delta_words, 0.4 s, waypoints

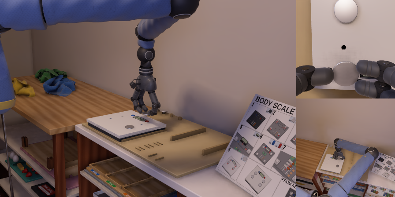R 1 499 1624, 2 100 4, -61 -2 79, 29, tips 0 -28 159, 15 24 161, -15 24 160. Base. Camera 588, 0 26 97, 100 -2 0

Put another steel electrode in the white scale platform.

R left 7 down 18 near 9 tipleft 1 close 14t500507497i500495498m500495498 B500500500
